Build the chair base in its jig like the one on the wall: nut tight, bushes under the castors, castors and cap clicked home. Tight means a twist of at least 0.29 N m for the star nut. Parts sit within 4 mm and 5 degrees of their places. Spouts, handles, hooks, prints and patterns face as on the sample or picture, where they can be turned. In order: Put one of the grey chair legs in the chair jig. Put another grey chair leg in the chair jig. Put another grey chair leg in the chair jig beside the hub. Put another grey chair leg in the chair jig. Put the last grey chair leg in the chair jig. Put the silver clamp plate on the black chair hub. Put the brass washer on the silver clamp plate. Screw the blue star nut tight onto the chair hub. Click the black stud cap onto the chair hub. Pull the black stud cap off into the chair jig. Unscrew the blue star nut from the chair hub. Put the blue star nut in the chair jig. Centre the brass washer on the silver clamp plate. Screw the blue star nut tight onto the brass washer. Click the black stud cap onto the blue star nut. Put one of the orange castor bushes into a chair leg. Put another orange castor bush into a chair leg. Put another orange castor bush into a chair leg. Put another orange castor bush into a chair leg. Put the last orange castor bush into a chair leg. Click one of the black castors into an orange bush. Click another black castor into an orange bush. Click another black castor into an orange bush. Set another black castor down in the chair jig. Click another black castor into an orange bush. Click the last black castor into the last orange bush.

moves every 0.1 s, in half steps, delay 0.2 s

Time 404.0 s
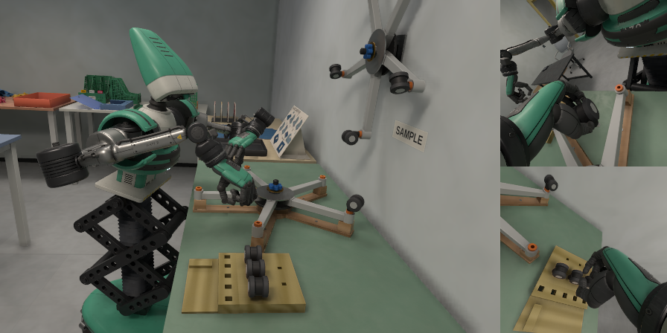C518 R496596456500600500600500490002t518535607i518560608m506544575r490540566l479539560e392570448 L489601555486598488570519569043t514483624i521425625m504425626r487425622l472428609e493590648

L435500506501540502500
L435500505500540500500
L432500503500540500500
L430502504500540500500e504504465
L431506506501540502500e504504463
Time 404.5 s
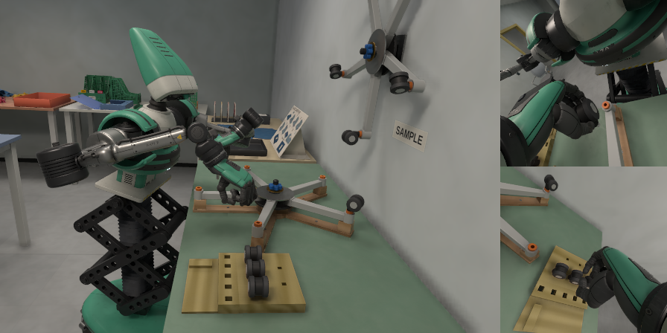C518 R496596456500600500600500490002t518535607i518560608m506544575r490540566l479539560e392570448 L470601557482598494591519536043t514483624i521425625m504425626r487425622l472428609e495592641

L439518505499536502500e500512471
L449528504499528502500t502471492r500505499
L468530503500516500500
L486526502500506500500
L496516499500502500500
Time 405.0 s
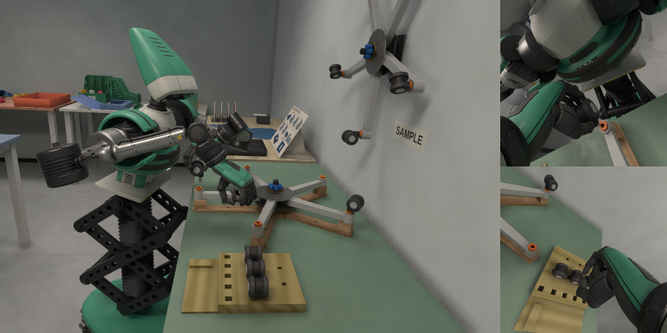C518 R496596456500600500600500490002t518535607i518560608m506544575r490540566l479539560e392570448 L456604558480598499598520509043t515483624i521425625m504425626r487425622l472428609e495594633

hold
L500500500
hold
hold
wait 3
L499498498
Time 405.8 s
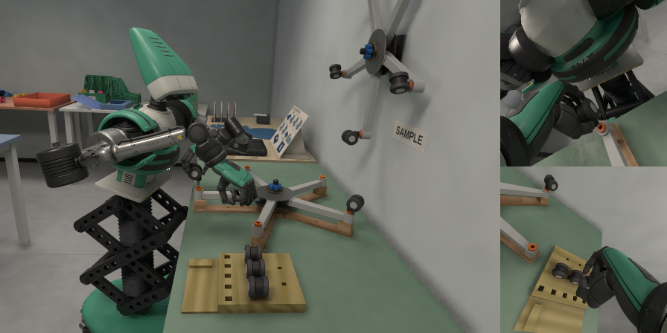C518 R496596456500600500600500490002t518535607i518560608m506544575r490540566l479539560e392570448 L454608558480598499598520506043t515482624i521425625m504425626r487425622l472428609e494596632

hold
hold
L500500500
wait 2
L502502499499498498500
L501506498499496498500
L499510498
L500512500
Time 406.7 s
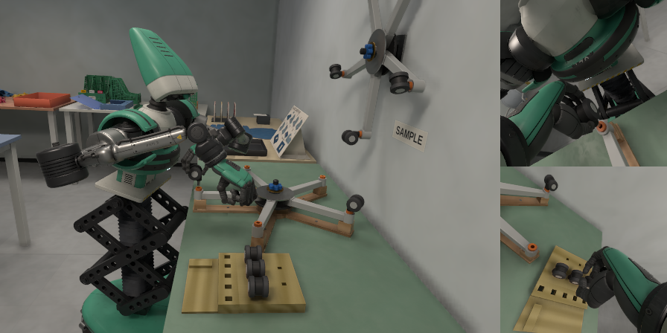C518 R496596456500600500600500490002t518535607i518560608m506544575r490540566l479539560e392570448 L454608558481598499598519506043t515482624i521425625m504425626r487425622l472428609e494596632

L500514500
L500512500
L500508500
hold
hold
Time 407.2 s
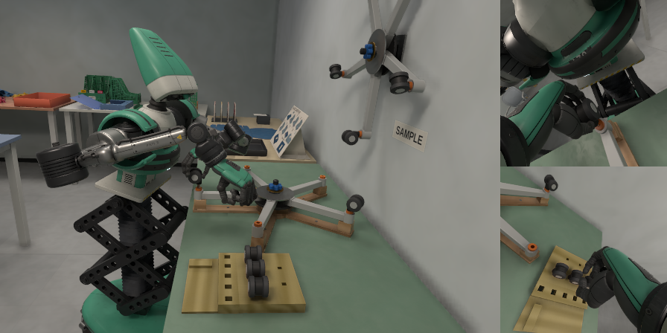C518 R496596456500600500600500490002t518535607i518560608m506544575r490540566l479539560e392570448 L454611558481598499598519507043t515482624i521425625m504425626r487425622l472428609e494598633

hold
L500506500t504458485i500523494m500512497r501507498
L500512500t505450478i500528492m500515496r501508498
L498518501t505448476i500530491m500517495l500501500
L499522502m500518495l500503500
L499524502
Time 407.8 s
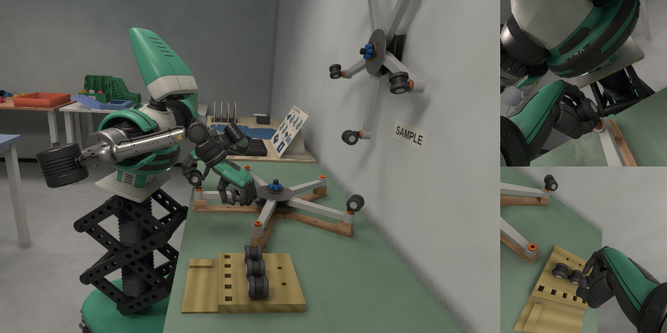C518 R496596456500600500600500490002t518535607i518560608m506544575r490540566l479539560e392570448 L454613557481598499598519507042t516481624i521425625m504425626r487426621l472428609e493599633

L500522500
L500528500500500500500
L500532500
hold
L498530501
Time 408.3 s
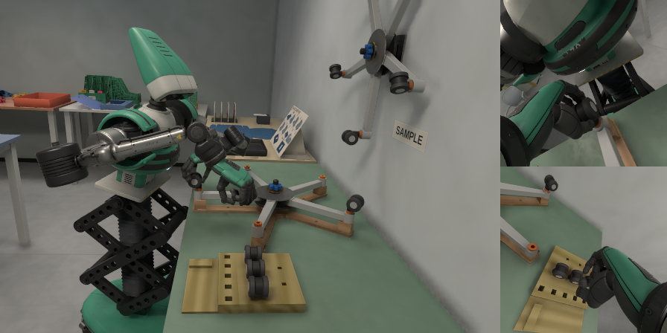C518 R496596456500600500600500490002t518535607i518560608m506544575r490540566l479539560e392570448 L454616558481598498598519507041t516480624i521424625m506424626r487426621l472431610e493600634

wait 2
L498518501
L498506501e502498501
L498498501e502494501
L498492501
L496492501
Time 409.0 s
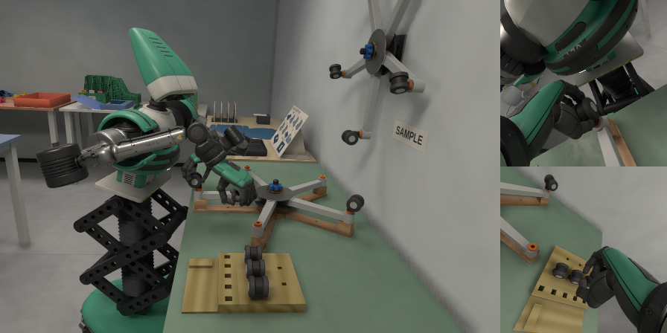C518 R496596456500600500600500490002t518535607i518560608m506544575r490540566l479539560e392570448 L455616557481598498598519507041t516480624i521425625m506424626r487426621l472431610e493600634

hold
hold
L497496505
L498498507498504501500
L497500511
L498498515501506502500
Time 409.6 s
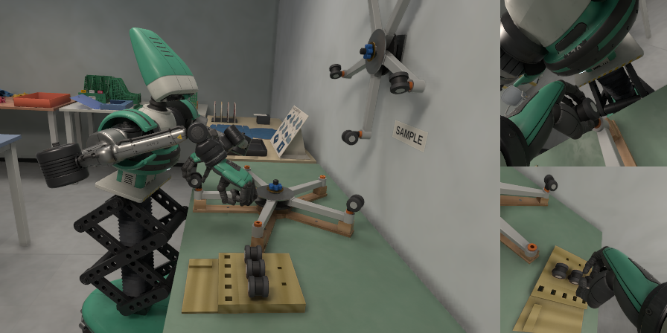C518 R496596456500600500600500490002t518535607i518560608m506544575r490540566l479539560e392570448 L454616558481598498598519508041t516481624i521425625m506425626r487427621l472431610e493599634

L497498518
L497498518500506500500
L498498515500504500500
L497498511
L497498503
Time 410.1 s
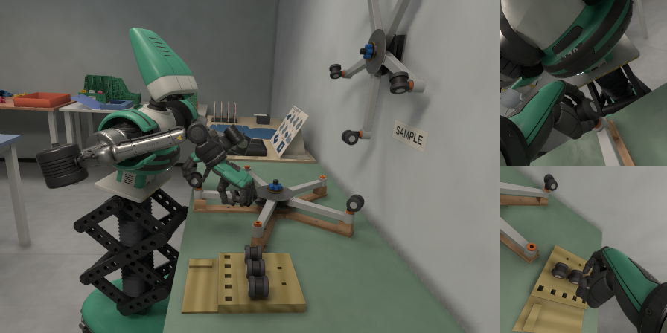C518 R496596456500600500600500490002t518535607i518560608m506544575r490540566l479539560e392570448 L454616559481598498598519505041t515480624i521425626m505425626r486427621l472431610e493600635

L498498499500500500500
L498498499500498500500
hold
hold
hold
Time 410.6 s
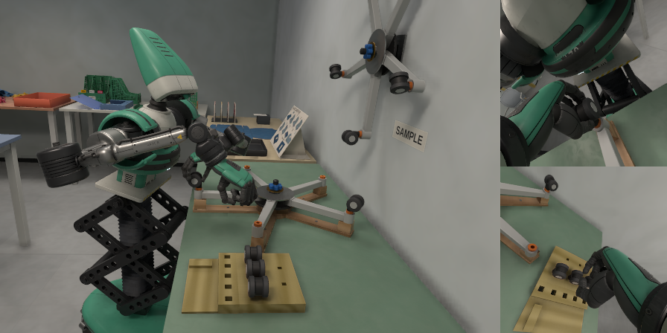C518 R496596457500600500600500490002t518535607i518560608m506544575r490540566l479539560e392570448 L454616559482598499598519506041t515481624i521425626m506424626r487427621l472431610e493600635

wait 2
Rt500496504i499504506m500500504r500500501
Rt500484514i497518515m499503520r500496511l501499504
Rt500469518i499534516m497525542r498511540l501501525
Rt500462512i501537508m497549544r497542553l497524545
Rt498470503i504523501m498556527r497568538l492558538
Rt497483498i505511498m501535507r500548516l492561515
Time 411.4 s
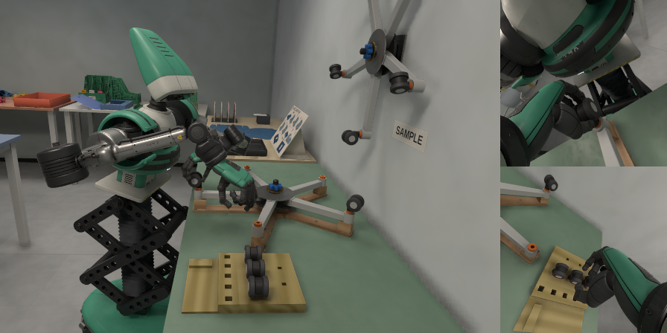C518 R496596456500600500600500490018t518525617i516573621m506544589r490537574l479538563e392570448 L454616559481598499598519506041t516481624i521425626m506424626r487427621l472431610e493600635

Rm501518500r501524500l496537498
Rr500510498l500513495
Rm500504500l501505497
R502506501500498500500t500509501i500491501m500493500r500498499l501499500 Lt503469491i499517496m499511497r501503500
R510518505500496500500t500514501i500486501m500488499r500489500l500494503 Lt500497500i500502500m500501500r500501500
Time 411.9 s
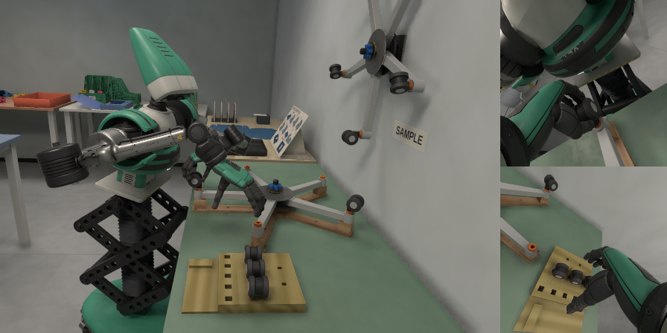C518 R496596456500600500600500490096t515489623i521605624m504604626r488601623l471600605e392570448 L454616559481598499598519506041t516481624i521425626m506424626r487427621l472431610e493600635

R524542512502492499500t500515501i500486501m500489500r500488500 Lt500501500i500499500m500499500r500499500l500499500
R541568519504486499500t500512500i500488500m500489500r500488500l500491504 L500500500t500501500i501498500m500498500r500498500l500498500
R550584521504482499500t500511500i500489500m500488500r500488500l501488503 L500494500t500500499i501498500m500498500r500497500l500497500
R545582520504482499500t500506500i500496500m500489500r500490500l501489502 L502478501t500501499i501497500m500497500r500497500l500496500
R534568515502486499500t500504500i500497500m500495500r500495500l500494501 L507458510501494502500t500507499i500492499m499493499r500492500l500489500
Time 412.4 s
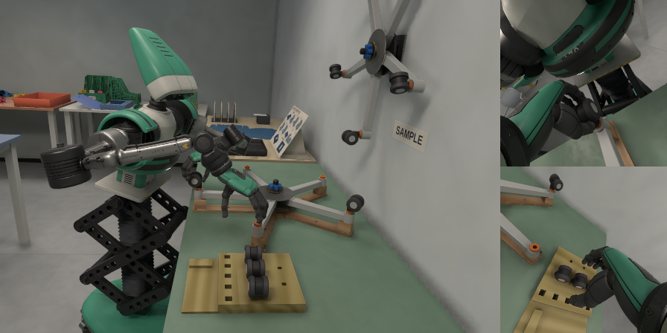C518 R501604458500600501600500496071t515505624i521588626m504593625r488592622l472595607e395571447 L454615559481598499598519506046t516484624i521424626m506423626r487426621l472430610e493600635

R520548511t500503500i500498500m500499500r500497500 L521444529502482501500t500507500i500493500m499494499r501493500l500488500
R508528506t501518498i500490499m500497499 L535446548502472499500t500503501i500497500m499498499r501496500
Rt500502500i500499500m500499500 L544464558504464499500i500502500m499502500r501500500e490476586
Rt500496500i500502500m500499500 L547482559504462501500t500498500
L545492555504460501500l501500500
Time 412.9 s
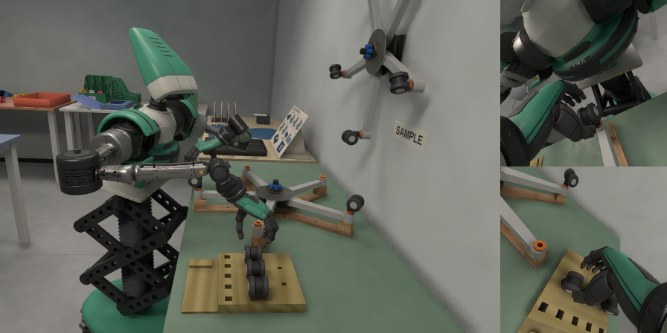C518 R509619462500600503600500506050t515516624i521579625m504582625r488582622l472584609e402573447 L458606564481598498597519517059t516490624i521416625m505416625r487417621l472417610e493596641

L540496553504460499500
L540496551506460498500
L537496549504462501500t499499500
L537496548504462501500
L536496546504460501500
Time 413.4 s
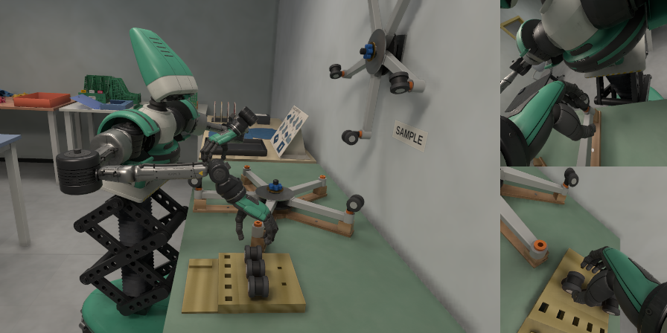C518 R509620462500600503600500506054t515513624i521581625m504582625r488582622l472584609e402573447 L470603578483598495585517550055t516488624i521418625m504418626r488418621l473416610e486592664

R500500500500498500500 L536496546504460499500e452474564
L534496544504460499500e449472561
L533496542504462499500e449472554
L533496542504462501500
L533496542504460501500
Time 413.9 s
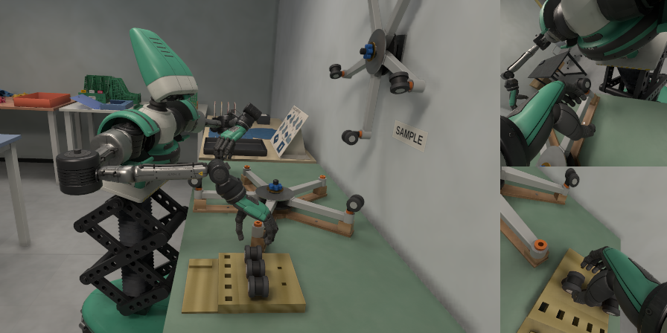C518 R509620462500600503600500507054t515513624i521581625m504582625r488582622l472584609e402574447 L479602588485599493565516574054t515488624i521418625m504418626r488418621l473416610e474587681

L531496541504460499500
L530496539504460499500
L530496539504462499500
L532496539504460499500
L530498539504460501500
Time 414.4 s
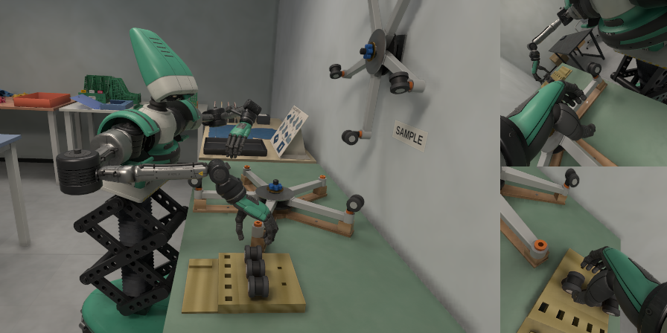C518 R509620462500600503600500507054t515513624i521581625m504582625r488582622l472584609e402574447 L488601600488599491532512594054t515488624i521418625m504418626r488418621l473416610e461580692

L530496539504460501500
L531496541504462499500
L531496541504462499500
L530498539504460499500
L532496539504460499500
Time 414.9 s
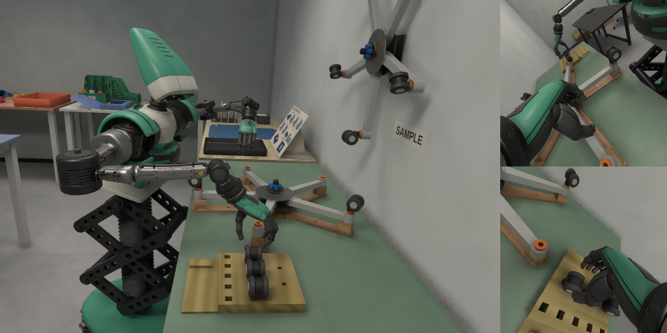C518 R509620462500600503600500507054t515513624i521581625m504582625r488582622l472584609e402574447 L496601610491599491498509600054t515488624i521418625m504418626r488418621l473416610e448573698

L532496539504460499500
L533496540504460499500
L533496542504460501500
L533496542504462501500
L534496544504462499500
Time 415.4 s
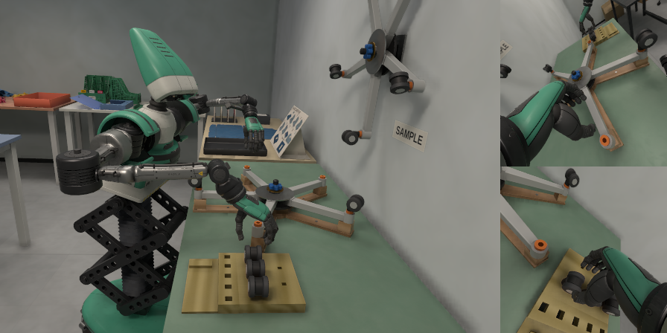C518 R509620462500600503600500507054t515513624i521581625m504582625r488582622l472584609e402574447 L504600619494599492466506594054t515488624i521418625m504418626r488418621l473416610e438566701

L536496544506460498500
L536496546506460498500
L536496546504460499500
L539496549504460499500
L542494550504460499500
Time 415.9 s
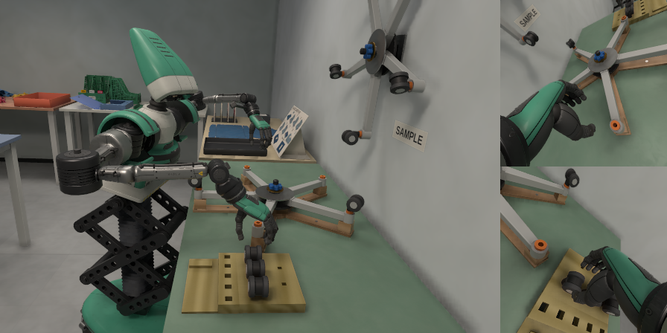C518 R509620462500600503600500507054t515513624i521581625m504582625r488582622l472584609e402574447 L514599631497600494433502575054t515488624i521418625m504418626r488418621l473416610e433563701

L542496552504462501500
L543494554504462499500e509512502
L543496554504464499500e515512500
L540494551504466499500
L533498540504474501500
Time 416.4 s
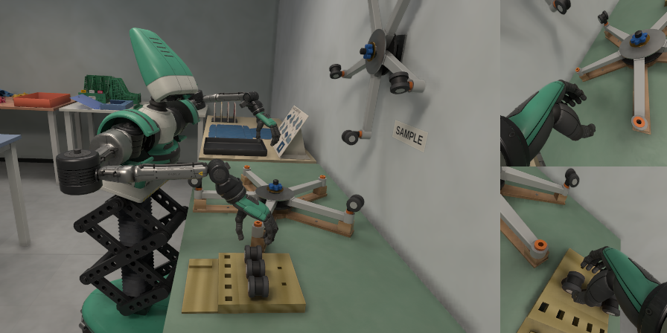C518 R509620462500600503600500507054t515513624i521581625m504582625r488582622l472584609e402574447 L524598643498600496414500550054t515488624i521418625m504418626r488418621l473416610e433562701

L522496527504482499500
L513498515502490499500
hold
hold
hold
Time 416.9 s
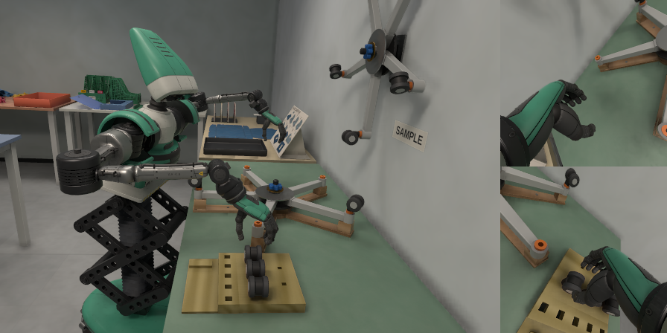C518 R509620462500600503600500507054t515513624i521581625m504582625r488582622l472584609e402574447 L533598653499600499404499529054t515488624i521418625m504418626r488418621l473416610e436564701

R499512498502502499500
R501526498
R501542496
R501548498
R499542498
R500528500
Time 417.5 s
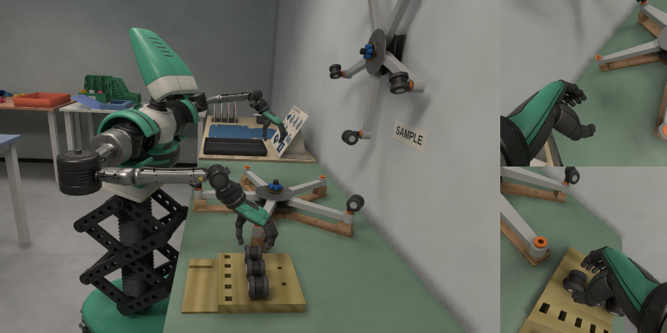C518 R509623462500600504600500506054t515513624i521581625m504582625r488582622l472584609e402574447 L533598653499600499404499528054t515488624i521418625m504418626r488418621l473416610e437564701

R500514500
hold
hold
hold
Rt500505500i500495500m500495500r500495500l500496500
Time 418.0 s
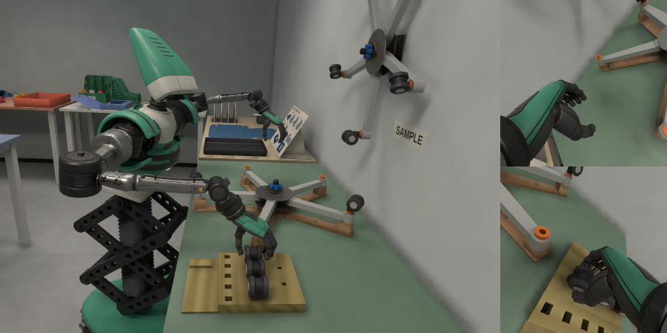C518 R509631461500600504600500506054t515513624i521581625m504582625r488582622l472584609e402575447 L533598653499600499404499528054t515488624i521418625m504418626r488418621l473416610e437564701

hold
Rt500505500i500495500m500495500r500495500l500496500
Rt500504500i500495500m500495500r500495500l500496500
Rt500499500i500495500m500495500r500495500l500496500
Rt500504500i500498500m500499500r500495500l500494500
Rt501516497i500494499m500499499r500498500
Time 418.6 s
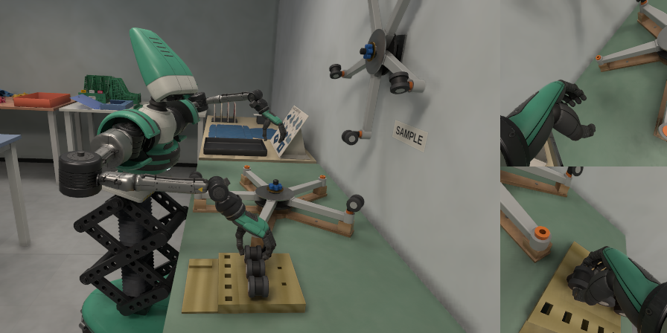C518 R509631461500600504600500506044t515517624i521576625m504576625r488576622l472579609e402575447 L533598653499600499404499528054t515488624i521418625m504418626r488418621l473416610e437564701

Rt502528494i500489498m500496499r500497499
Rt502530492i500486497m500494498r500496499
Rt501529492i499483496m500491498l500499500
Rl500497500
hold
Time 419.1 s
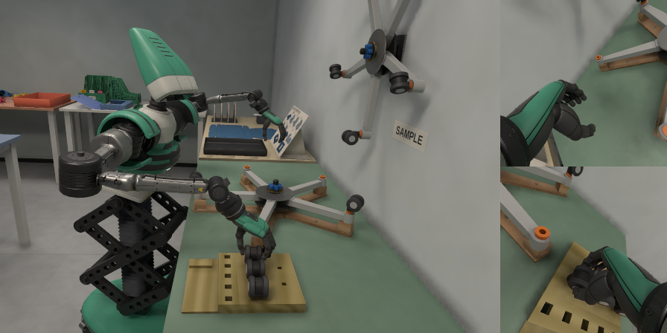C518 R509631461500600504600500506041t516519624i521575626m504575625r487574622l472573609e402575447 L533598653499600499404499528054t515488624i521418625m504418626r488418621l473416610e437564701

Ri500483496
hold
R500492500
R498478501
R499458504500502500500
R501440510500504500500
R505430530500510500500t500529492
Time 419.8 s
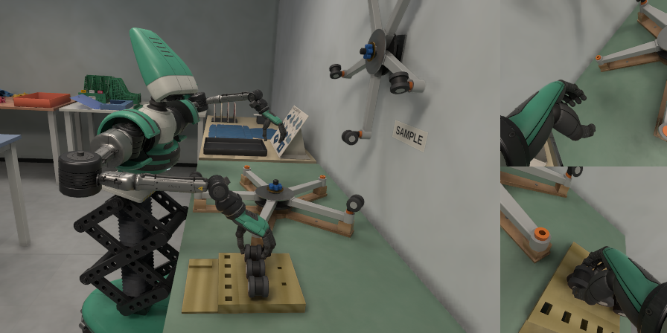C518 R509630461500600504600500506040t516519624i521574626m504574625r487574622l472570609e402575447 L533598653499600499404499528054t515488624i521418625m504418626r488418621l473416610e437564701

R507430558498520501500
R509434581496526501500
R509440589496530501500
R508448585496530501500e559494503
R508460577498526499500
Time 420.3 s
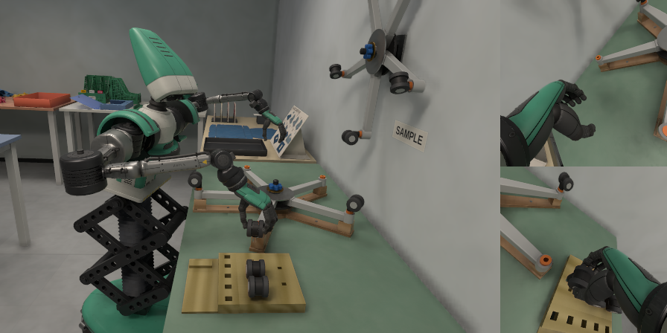C518 R510614472501600502600500493040t516519624i521574625m504574625r487574622l472570609e406574447 L533598653499600499404499528054t515488624i521418625m504418626r488418621l473416610e437564701

R506476557498520501500
R504496534t499529492
R502506514500504500500
hold
hold
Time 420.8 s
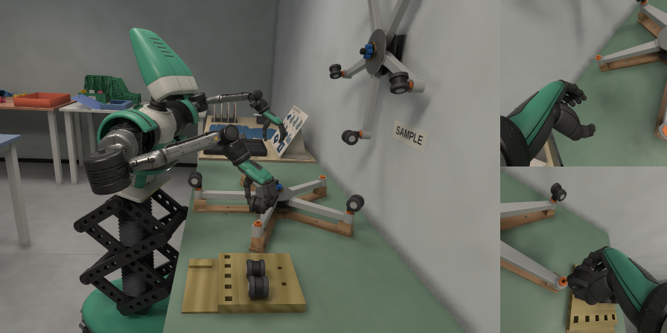C518 R513605488501600500596499474040t516519624i521574625m504574625r487574622l472570609e418573448 L533598653499600499404499528054t515488624i521418625m504418626r488418621l473416610e437565701

hold
hold
hold
R500504500
R498508501501498502500
R498512501
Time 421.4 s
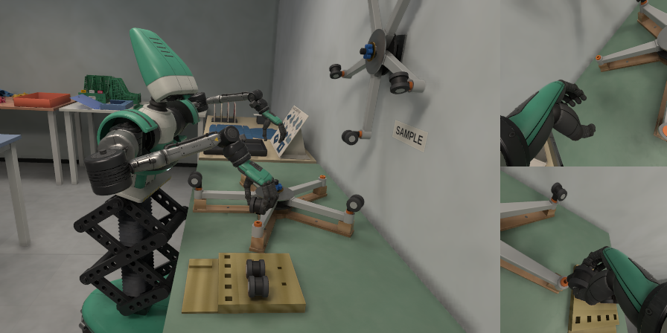C518 R513606489501600500596499473040t515519624i521574625m504575625r487574622l472570609e419573448 L533598653499600499404499528054t515488624i521418625m504418626r488418621l473416610e437565701

R498512501
R500514500
R500512500
R500508500
hold
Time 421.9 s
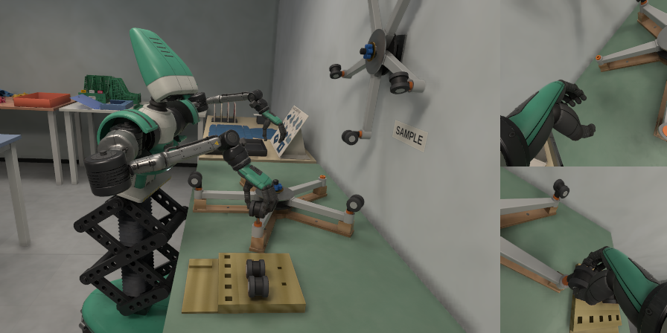C518 R513610489500600501597500474040t515519624i521574625m504575625r487574622l472570609e418574448 L533598653499600499404499528054t515488624i521418625m504418626r488418621l473416610e437564701

hold
hold
R498504501t502541484i500476493m501487496r501493498
R498512501t504549478i499471491m501485495r501492498
R500520500t504551476i499469490m501483495
R500522500l500499500
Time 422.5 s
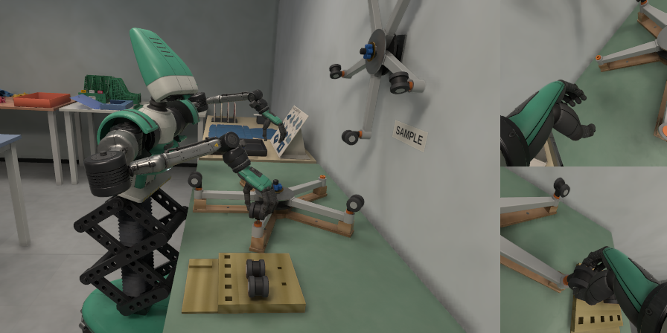C518 R513611489500600501597500474040t515520624i521574625m504574625r487574622l472570609e418574448 L533598653499600499404499528054t515488624i521418625m504418626r488418621l473416610e437564701

R500522500
R498522501
R498528501
R500534500
R500534500t507551476m500483495r501493498
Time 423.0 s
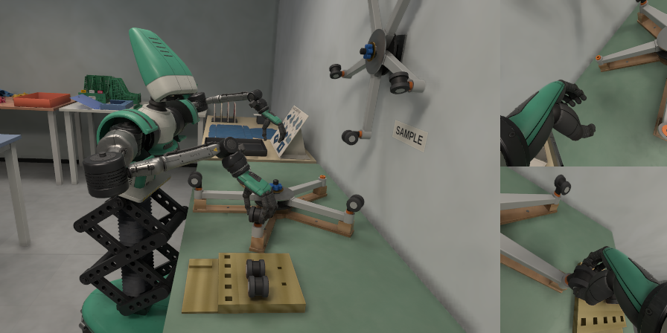C518 R513614489502600500597499474039t514520624i521574625m504574625r487574622l472569609e417575448 L532597653499600499404500528054t515488624i521418625m504418626r488418621l473416610e437564701

hold
hold
R500520500
R500508500
R501498502
R501492502
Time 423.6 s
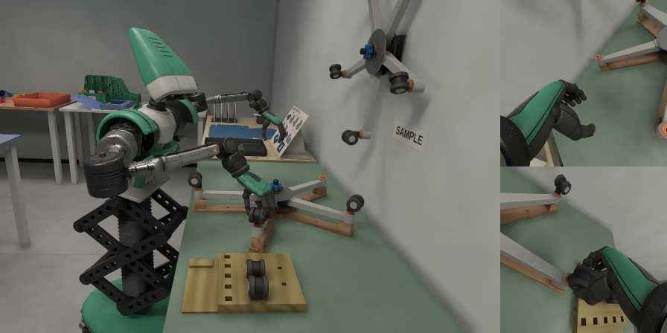C518 R512615488501600500597499474039t514520624i521574625m504574625r487574621l472569609e417575448 L532598654499600499404500528054t515488624i521418625m504418626r488418621l473416610e437565701

R499490502
hold
hold
R501496502t504541485i500477494m500487497r500495499
R501498502t501515497i500492499m500495499r500498500
Rt500499500i500501500m500501500r500501500l500501500
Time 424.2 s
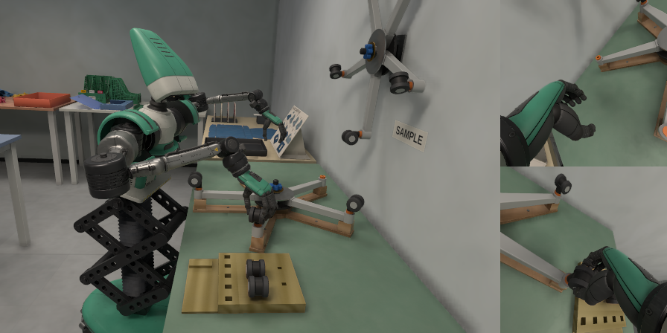C518 R513614488500600501597500474039t515520624i521574626m504574625r487574621l472569609e418575448 L533597653499600499404499528054t515488624i521418625m504418626r488418621l473416610e437565701

Rt500499500i500501500m500501500r500501500l500502500
R498486501t500499500i500502500m500502500r500502500l500503500
R498472501t500499500i500502500m500502500r500503500l500503500
R498454501t501495500i500505500m500505500r500506500l500507500
R500446500t501492500i500508500m500508500r500508500l501510500
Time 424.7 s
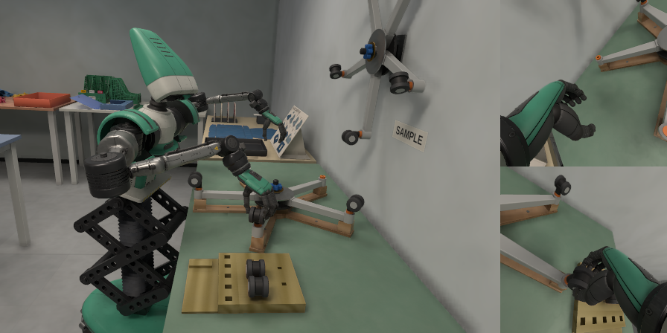C518 R513612489500600501597500474045t514517625i521577626m504577626r487576622l472572609e418575448 L533598653499600499404499528054t515488624i521418625m504418626r488418621l473416610e437564701

R500454500t500495500i500505500m500505500r500505500l501509500
R500470500t500499500i500501500m500500499r500501500l500506500
R500486500i500498500r500498500
hold
Rt500501500
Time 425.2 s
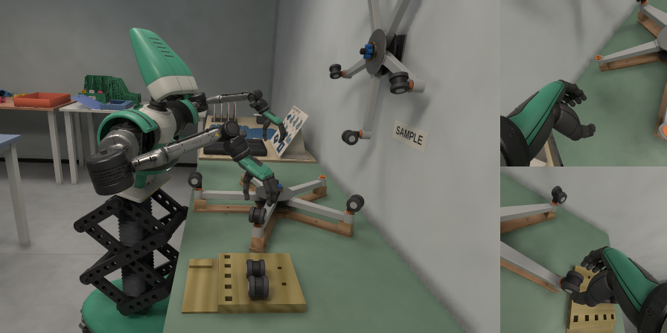C518 R512602489500600501597500474057t515511625i521583626m504582625r487583622l472583610e420573448 L533598653499600499404499528054t515488624i521418625m504418626r488418621l473416610e437564701

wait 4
R499500498
hold
hold
hold
B500501503
B500506513
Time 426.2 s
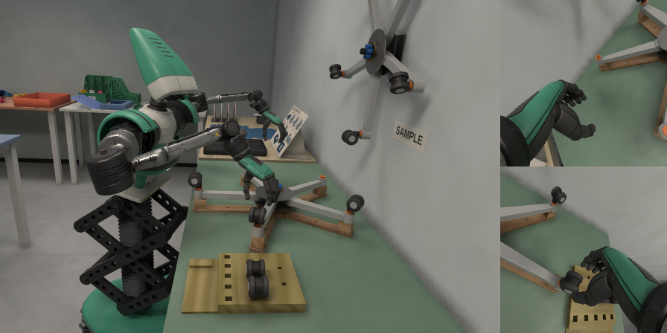C518 R513602488500600501597500474055t515512625i521582626m504582625r487582622l472584610e420573448 L533598653499600499404499528054t515488624i521418625m504418626r488418621l473416610e437565701

B500514528
B500522544
B499529557
B498534567
B498538573
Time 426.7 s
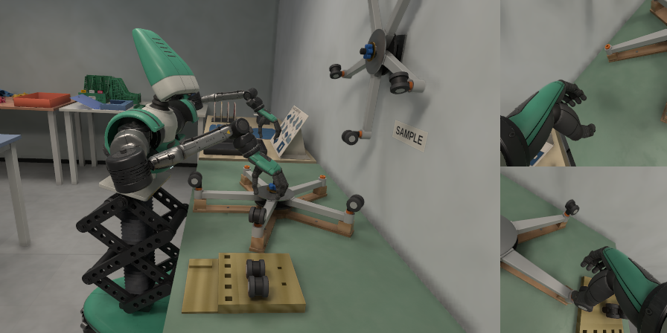C518 R521602505500600501599500483055t515512625i521582626m504582625r487582622l472584610e429573455 L526597671499600499402499519054t515488624i521418625m504418626r488418621l473416610e429565708

B498539577
B498539577
B498537574
B498533568
B499529559
